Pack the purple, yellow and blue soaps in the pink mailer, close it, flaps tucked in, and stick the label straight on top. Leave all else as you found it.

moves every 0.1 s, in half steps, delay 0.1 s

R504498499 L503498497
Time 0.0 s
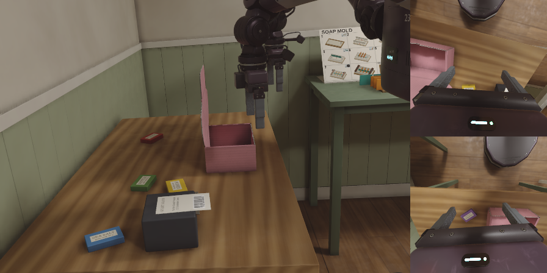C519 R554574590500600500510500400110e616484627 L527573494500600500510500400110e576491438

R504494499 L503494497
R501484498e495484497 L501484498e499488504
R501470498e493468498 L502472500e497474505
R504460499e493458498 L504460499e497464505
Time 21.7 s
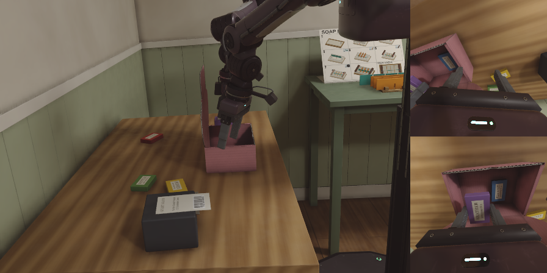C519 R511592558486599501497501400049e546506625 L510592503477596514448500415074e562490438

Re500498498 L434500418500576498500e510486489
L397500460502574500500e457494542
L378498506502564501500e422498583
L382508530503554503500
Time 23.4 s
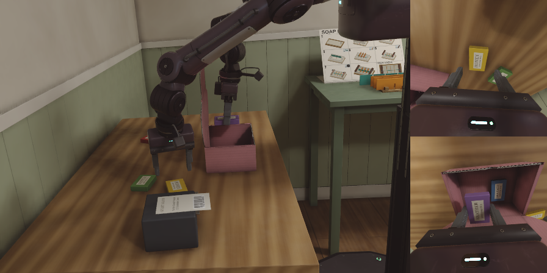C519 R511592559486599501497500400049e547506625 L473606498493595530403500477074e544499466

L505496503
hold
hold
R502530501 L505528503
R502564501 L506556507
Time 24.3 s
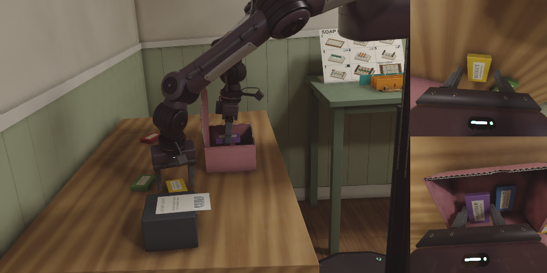C519 R511611559487599501497500400049e549514622 L473618499494595530403501477074e544508473

R504528501498500500509
R502506501500500500500 L504496499500500500500
hold
hold
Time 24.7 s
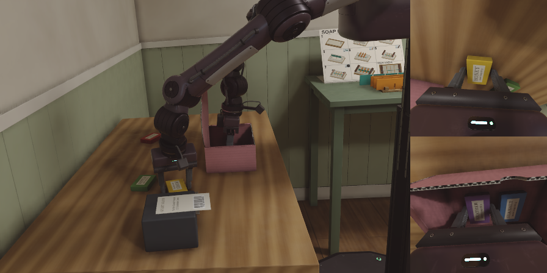C519 R511619559487599501497500400051e550518620 L473619499493595530403500476053e544509474

hold
R502494501 L505494503
R502472501e494484501 L504468501
R502446501e492474508 L504436499
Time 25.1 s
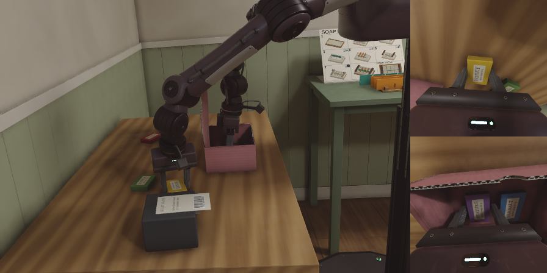C519 R511616560486599501497500400058e549517621 L473617499493595530403500477049e544507472

R504418501e489464515 L506406499
R505402505498498500487e492458527 L516396498500496500500
R509404527493482504500e508456564 L548410488500484498500
R518418553485464508500e530458604 L584436475497470497500e551464399
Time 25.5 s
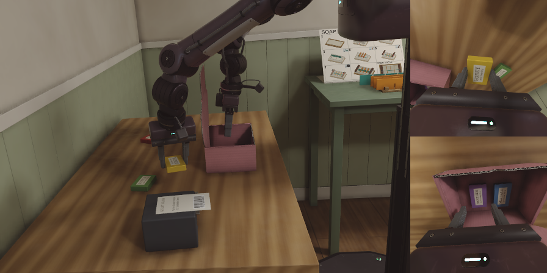C519 R511597562485599497503498400058e549508630 L477597497491595529404500471049e547492457

R526444578478446510500e563466637 L606464469495462497500e567488399
R532466593472432513500 L616484469495458497500e572498410
R532474601469424516500 L615498500497446497500e562504435
R526472603468420520500 L609500541498434499500e537512466
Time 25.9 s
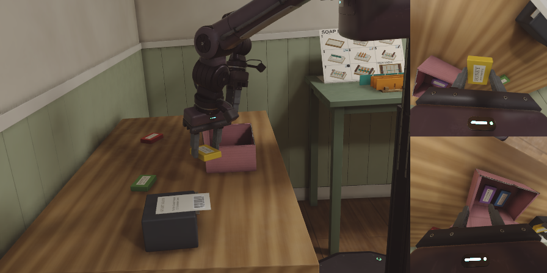C519 R516588578483595474543484411045e561502654 L498592492485596523417500445049e560490439

R500468591465418525500 L573500585498434500500e485516516
R467466572463420532500 L528500619500442502500e439518561
R430464549462424538500 L502502638502448501500e417526597
R406462528465432542500 L494500640502448501500e418526616
